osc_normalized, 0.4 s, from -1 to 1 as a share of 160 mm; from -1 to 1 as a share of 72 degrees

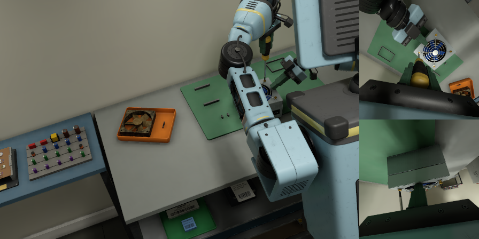R 554 22 113, 2 81 -59, -100 2 0, 0. L 605 37 268, 0 -1 -100, -47 88 -1, 31. Base. Camera -572 575 1235, 69 -10 -71, -26 -96 -13

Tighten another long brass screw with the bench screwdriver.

[0.000, 0.000, 0.000, 0.000, 0.000, 0.000, 1.00, 0.019, -0.010, -0.004, 0.000, 0.005, 0.708, 1.00, 0.000, 0.000, 0.000]
